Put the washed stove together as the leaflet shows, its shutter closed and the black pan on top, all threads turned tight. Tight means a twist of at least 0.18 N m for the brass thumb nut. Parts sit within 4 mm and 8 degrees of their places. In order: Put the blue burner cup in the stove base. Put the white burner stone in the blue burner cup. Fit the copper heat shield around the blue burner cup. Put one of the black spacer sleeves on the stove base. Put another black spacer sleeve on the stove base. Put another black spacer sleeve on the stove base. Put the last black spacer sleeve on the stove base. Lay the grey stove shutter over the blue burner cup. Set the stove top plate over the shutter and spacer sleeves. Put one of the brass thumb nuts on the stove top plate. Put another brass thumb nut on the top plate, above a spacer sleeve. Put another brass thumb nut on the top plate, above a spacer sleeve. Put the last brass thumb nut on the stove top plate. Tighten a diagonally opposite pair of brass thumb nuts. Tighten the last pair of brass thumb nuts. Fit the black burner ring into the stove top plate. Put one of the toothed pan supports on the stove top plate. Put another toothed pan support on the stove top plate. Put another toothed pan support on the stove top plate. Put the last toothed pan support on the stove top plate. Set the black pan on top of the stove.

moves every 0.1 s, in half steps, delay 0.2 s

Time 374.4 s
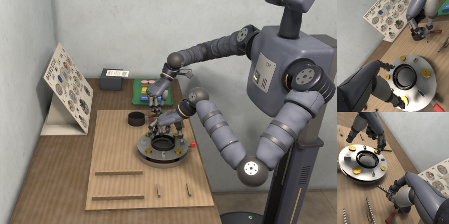C529 R498691599501600498433499426000t515539624i523553626m507553626r490542557l478541552e550656691 L509691549499600500596500471096t515510624i524397625m506396625r490460558l478459552e573674481

R468494386496436504500 L543470400500516498500i499499500r500500502l500500504
R469498390498438504500 L543472400500516498500r500500502
R473504399498442504500 L543474400500516498500r500500502l500500502
R480514425498458504500 L542476404500514498500r500500502
R489520457498476504500 L539476414500514500500r500500502
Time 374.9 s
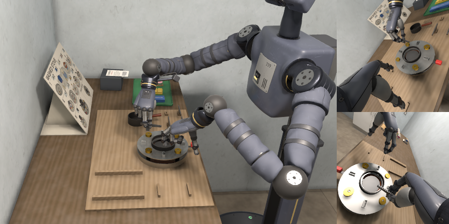C529 R489689566501600496488496401000t515539624i523553626m507553625r490543556l478542551e529662662 L521682521500600500590500456096t515509624i523398626m506396625r490460564l478461559e592664457

R496514483498488502500 L531482435500510500500
L521488454500506500500
R498500504 L510494477500504498500
L503498492
hold
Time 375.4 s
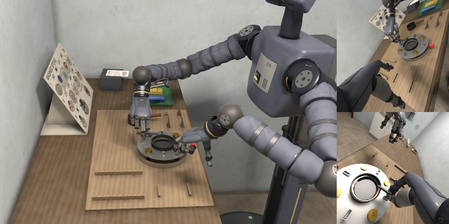C529 R487692558500600494506494400000t515539624i523553626m507553625r490543556l478542551e524662649 L530677501499600500585500448096t515509624i523398626m506396625r490460566l478461559e613649444

hold
L500500502
hold
hold
R500500502
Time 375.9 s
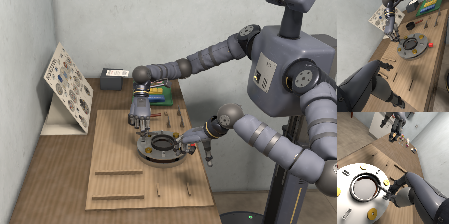C529 R487692558500600494505494400000t515539624i523553626m507553625r490543556l478542551e524662649 L530677501500600500585500447096t515509624i523398626m506396625r490460566l478461559e613648444

hold
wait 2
R496504500501500486500
R492506499503500474500i499491497m498491495
R494506497502500480500
R498506498
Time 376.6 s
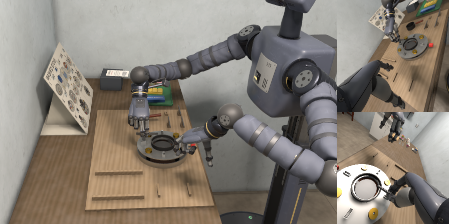C529 R486693558507600495505495400000t515539624i523553626m507553625r490543556l478542551e524662648 L530677501500600500585500447096t515509624i523398626m506396625r490460566l478461559e613648444

R502504500
R502504502
R498504502
R496504500
R498504500499500506500
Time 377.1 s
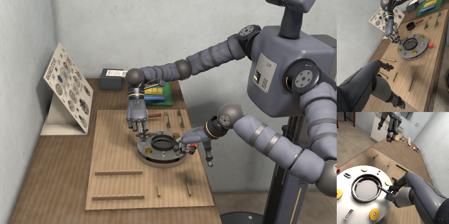C529 R486694558513599496505495400000t515539624i525553626m506553625r490543556l478542551e523661645 L530677501500600500585500447096t515509624i523398626m506396625r490460566l478461559e613648444

R500504500499500512500
R504502500499500514500
R506502501499500514500
hold
R500502500
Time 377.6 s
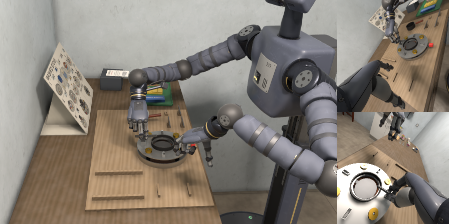C529 R486695558505600495505495400000t515539624i525553626m506553625r490543556l478542551e524662647 L530677501500600500585500447096t515509624i523398626m506396625r490460566l478461559e613648444

hold
hold
R502502500500502500500
R502506500
R500510500
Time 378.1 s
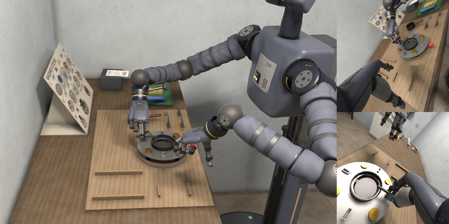C529 R486695558503600495505494400000t515539624i525553626m506553625r490543556l478542551e524663648 L530677501500600500585500447096t515509624i523398626m506396625r490460566l478461559e613648444

R500508500
R500504500
hold
hold
Rt502513495i498493497m499494496
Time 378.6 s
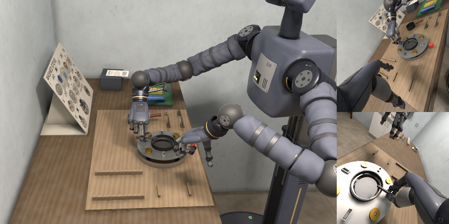C529 R486697558503600495504494400000t515539624i525553626m506553625r490543556l478542551e525664648 L530677501500600500585500447096t515509624i523398626m506396625r490460566l478461559e613648444

R500500500t501504499i499498499m500498499
Rt500499500i500501500m500501500
R500496500t500498500i500502500m500502500
R502478502t500497500i500503500m500503500
R507458509500494502500t500500499i500501500m500500499
R526460537502468502500t500496500i500506500m500505500r500500501l500500501
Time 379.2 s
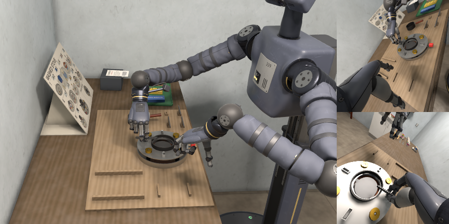C529 R486697558503600495504495400003t515537625i525554626m506555626r490543556l478542551e525663648 L530677501500600500585500447096t515509624i523398626m506396625r490460566l478461559e613648444

R549472568502442502500t500493500i499510500m500509500r500500503
R561490585500428504500i499508499m500508500r500499503l501498505
R567504592500422504500m500504500r500498507l500499503e511488549
R567514592502420502500t500499500l501497504
R567518592504420502500r500500503l501498503
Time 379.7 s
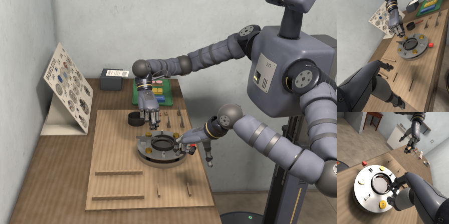C529 R495689570501600496541496409018t515530624i524564626m506563625r490542559l478541553e525660656 L530677501500600500585500447096t515509624i523398626m506396625r490460566l478461559e613648444

R569522590504420500500r500500502
R567522590502420500500r500500502e514482542
R565524589502422500500l500501501e507458551
R563526587504426500500e503450549
R553522572504438500500l500501501e504462537
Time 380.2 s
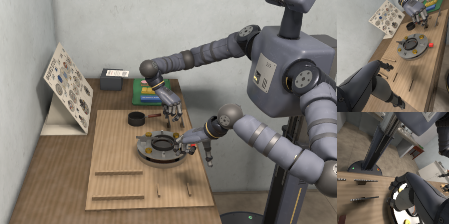C529 R514693595500600498592499462020t515529624i524565625m506564625r490540565l479538558e529657668 L530677501500600500585500447096t515509624i523398626m506396625r490460566l478461559e613648444

R539516552502454498500e503472525
R521510528502476498500l500500501e503484512
hold
hold
hold
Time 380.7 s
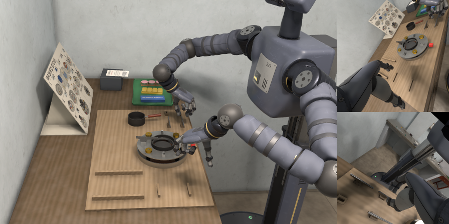C529 R526698612500600500600500510020t515529624i524565625m506564625r490540566l479539559e530647677 L530677501500600500585500447096t515509624i523398626m506396625r490460566l478461559e613649444

hold
hold
hold
R500500498
hold
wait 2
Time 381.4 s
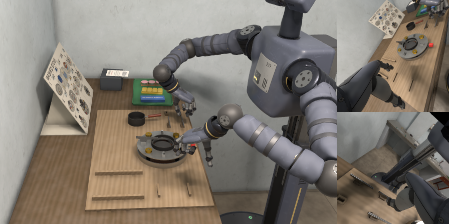C529 R526698612500600500599500510020t515529624i524565625m506564625r490540566l479539560e530647677 L530677501500600500585500447096t515509624i523398626m506396625r490460566l478461559e613648444

R500518500
R502536500t500504500i500497500m500496500
R502542500t500505500i500496500m500495500
R500536500i500496500m500495500
R500520500t500504500i500496500m500495500
Rt500504500i500496500m500495500
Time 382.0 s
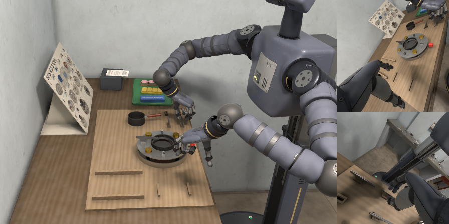C529 R526705612500600500600500510014t515532624i524562625m506561625r490540566l479539560e531650676 L530677501500600500585500447096t515509624i523398626m506396625r490460566l478461559e613648444

R500500500t500504500i500495500m500495500
Rt500504500i500495500m500495500
Rt500504500i500495500m500495500
Rt500499500i500495500m500500499
Rt500506498i499498499m500497498l500500499
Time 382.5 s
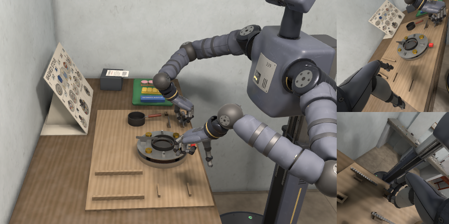C529 R526707612500600500600500510002t515537625i524555625m506554626r490540566l479539560e531651676 L530677501500600500585500447096t515509624i523398626m506396625r490460566l478461559e613648444

Rt501514495i498496498m499494497r500500497l501500498
R500498500t502519493i498494497m499492496l501500497
R500480498500502500500r500500497
R499460488500510500500i498492497m500491496r500500497l501500497
R498454460498536500500r500500497
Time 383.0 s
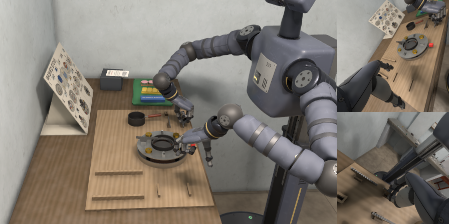C529 R526707612500600500600500510000t515539624i523554625m506553625r490540564l479539558e531651676 L530677501500600500585500447096t515509624i523398626m506396625r490460566l478461559e613648444

R497456431498562500500r500500497l500500498
R495464417498574500500t501517494r500500497l500500498e493498491
R495470415496576498500e495500493
R495474415496576498500r500501498l500501498e497504494
R495478415496576500500
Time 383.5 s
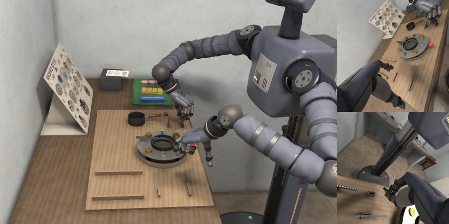C529 R525696598500600499595500469000t516539624i523554626m507552625r490540559l479539554e529649675 L530677501500600500585500447096t515509624i523398626m506396625r490460566l478461559e613648444

R495480415496578500500
R497484415496578498500r499501499l500501499
R497488415496576498500
R497494417496574498500
R497506433496558498500r500501499l500501499
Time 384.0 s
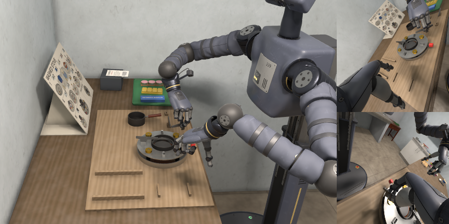C529 R524690575501600497550497413000t516539624i523554626m507552626r490541557l479540552e528651671 L530677501500600500585500447096t515509624i523398626m506396625r490460566l478461559e613649444

R499516456498540500500
R500514478498520500500
R501504494498506502500
hold
hold
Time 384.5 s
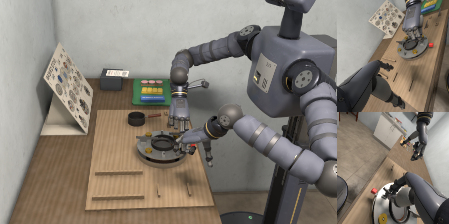C529 R523692560501600495506495400000t516539624i523554626m507552626r490542556l478542551e527656664 L530677501500600500585500447096t515509624i523398626m506396625r490460566l478461559e613649444

hold
hold
R498502502
hold
hold
hold
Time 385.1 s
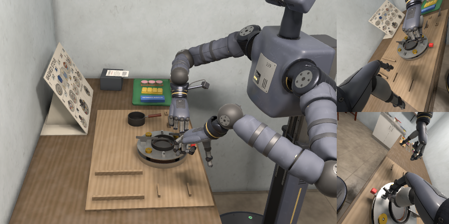C529 R523692560500600495505495400000t516539624i523554626m507552626r490542556l478542551e527656664 L530677501500600500585500447096t515509624i523398626m506396625r490460566l478461559e613649444

R506502501498490516500
R510506501497482532500
R508506501497486524500
R502506500
R498506500
R498506500
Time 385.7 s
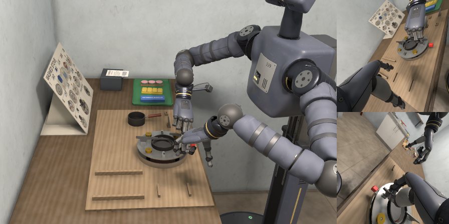C529 R524693560486599492515495401000t516539624i523554626m507552626r490542556l478542551e528657665 L530677501500600500585500447096t515509624i523398626m506396625r490460566l478461559e613649444

R502504500t500516494i499492497r500501500
R504504500
R504504500501500494500
R500506500501500488500
R496504500499500486500
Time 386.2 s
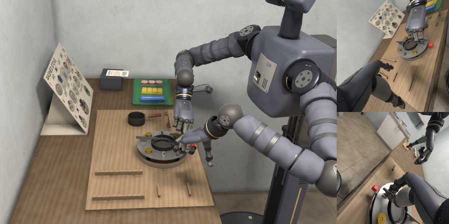C529 R524694560485599492515495401000t516539624i524554626m507552625r490543556l478542551e528657665 L530677501500600500585500447096t515509624i523398626m506396625r490460566l478461559e613649444

R496504502499500486500
R498502502
hold
hold
hold
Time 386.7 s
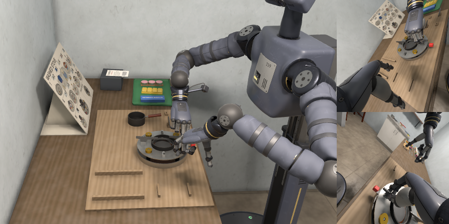C529 R523695560496600493515493401000t515539624i524554626m507553626r490543556l478542551e528657665 L530677501500600500585500447096t515509624i523398626m506396625r490460566l478461559e613649444

hold
R502498500
hold
hold
R498502498502502496500
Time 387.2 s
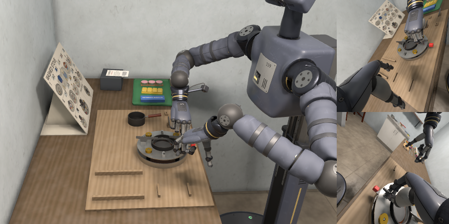C529 R523695560496600493515493401000t515539624i524554626m507553626r490543556l478542551e528657665 L530677501500600500585500447096t515509624i523398626m506396625r490460566l478461559e613649444

R498504498507504495500
R498506498
R500508500
R502506500500500498500
hold
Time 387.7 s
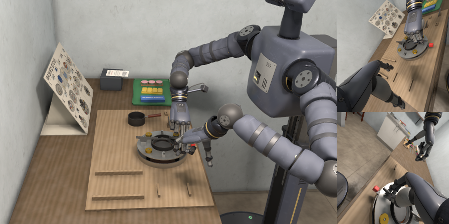C529 R523696559498600496513496401000t516539624i524554626m507553626r490543556l478542551e527657664 L530677501500600500585500447096t515509624i523398626m506396625r490460566l478461559e613649444

R500500500
hold
Rt500512496i499495498m499493497
Rt500504499i500498499m499498499
R500498502t500499500i500501500m500501500
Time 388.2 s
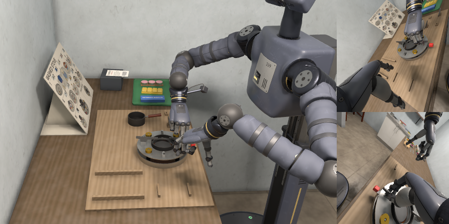C529 R523697559499600496513496401000t515539624i524554626m507553626r490543556l478542551e527658663 L530677501500600500585500447096t515509624i523398626m506396625r490460566l478461559e613649444

Rt500498500i500502500m500502500
R500496500t500497500i500503500m501503500
R500480500t500496500i500504500m500504500
R499462506500494502500m500505500r500498503l500499503
R492462535502470502500t500494500i500507500m499508500r500497504
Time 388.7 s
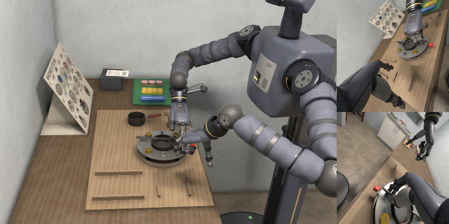C529 R523696560499600496513496401004t515536625i524556626m507555626r490543556l478542551e527657664 L530677501500600500585500447096t515509624i523398626m506396625r490460566l478461559e613649444

R483472563504446500500r500498507l501498506
R480488578502434500500l501499503
R479502582502428500500r500500504
R479512582502426500500l500500502
R479518582504426500500r500500502
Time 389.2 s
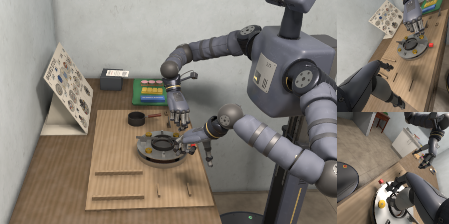C529 R520689571499600497546498411019t515530625i524564626m506564626r490540563l479540556e526650669 L530677501500600500585500447096t515509624i523398626m506396625r490460566l478461559e613649444

R479520582504426500500
R479522582504424500500r500500501l500500502e492486497
R481526584504426500500
R481526582504428500500
R483522569504440500500e494488499
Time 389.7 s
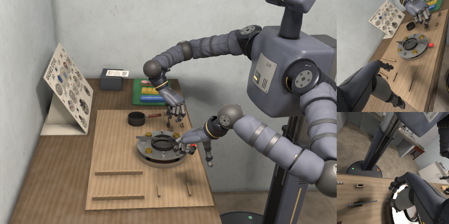C529 R515693594499600498593500462020t515529625i524565626m506564626r490540566l478540558e526647670 L530677501500600500585500447096t515509624i523398626m506396625r490460566l478461559e613648444

R487518551504454498500e492476501
R493510529504474498500e492480499
R497504510502492500500
hold
hold
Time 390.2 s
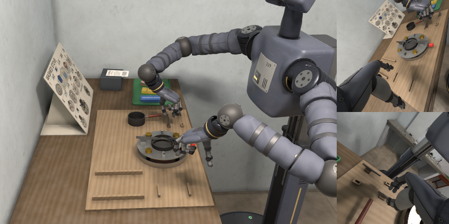C529 R511698610500600500599500510020t515529625i524565626m506564626r490540566l478540559e524643671 L530677501500600500585500447096t515509624i523398626m506396625r490460566l478461559e613648444

R502518500
R502536498t500505500i500495500m500495500
R502542498t500506500i500494500m500494500
R500536498t500506500i500494500m500494500
R500520500t500506500i500494500m500494500
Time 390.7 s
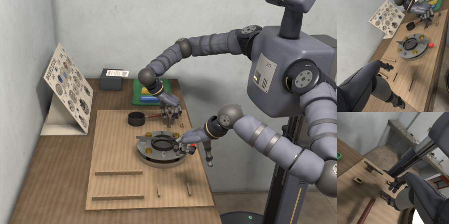C529 R511703610500600500599500510015t515532625i524562626m506562626r490540566l478540559e525645670 L530677501500600500585500447096t515509624i523398626m506396625r490460566l478461559e613649444

Rt500505500i500494500m500494500
R500500500t500505499i500494499m500493499
Rt500502499i499497499m500498499
Rt500509497i499497499m500497498r500500499l501500499
Rt501515495i498495498m499494497r500500497l501500497
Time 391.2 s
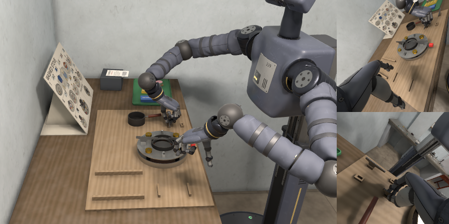C529 R511707610500600500599500510001t515537625i525554626m506553626r490540566l478540559e525647670 L530677501500600500585500447096t515509624i523398626m506396625r490460566l478461559e613649444

Rt502519493i498492497m499492496
Rt502517493m499491495r500500497l500500497
R500496500i498491496r500500497
R500480498r500500497l500501498
R499462492r500500497l501501498
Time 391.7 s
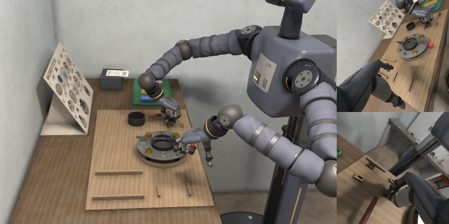C529 R511707610500600500599500510000t515540624i524554626m506554626r490540562l479540556e525647670 L530677501500600500585500447096t515509624i523398626m506396625r490460566l478461559e613649444

R493452467500502498500e478474478
R486448438t502517494i498492497r500501497l500501498e463466452
R481450415500504496500e457468429
R478456401500506496500e459468415
R478466401500504496500i498491497r499501499l500501498e466478408
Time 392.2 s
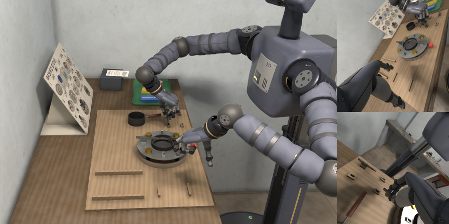C529 R509696601501600500600499509000t515540624i524554625m506553625r490541558l479541553e520642664 L530677501500600500585500447096t515509624i523398626m506396625r490460566l478461559e613649444

R481480414500504496500e475492411
R486500438
R492514465r500502499
R498514486
hold
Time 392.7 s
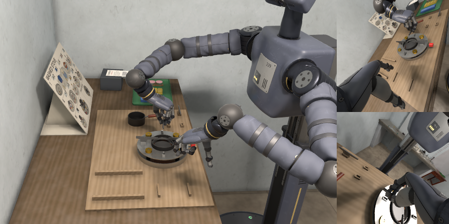C529 R504691578505600501600495505000t515540624i524554626m506553625r490542556l478542551e512637642 L530677501500600500585500447096t515509624i523398626m506396625r490460566l478461559e613649444

hold
hold
R500502504488498499500
R499504508478496500500
R499506508482498500500
